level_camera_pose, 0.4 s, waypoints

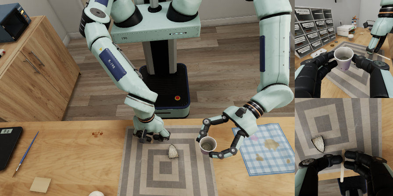R -72 694 284, 2 100 -4, -96 3 29, 3, tips 0 -15 158, 15 11 159, -15 11 159. L 130 606 208, -81 34 -48, -51 0 86, 41, tips 0 33 176, 15 -31 178, -15 -30 178. Camera 744, -11 81 58, 99 14 0
R482674321502600496404503529003t500500500i500500500m500500500 L533652302419534452449500586041t500500500i500500500m500500500

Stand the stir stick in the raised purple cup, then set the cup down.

R487657319512597480401514508000t500501499i500499500m500499500 L532651302420534451448500585037t500498500i500502500m500501500
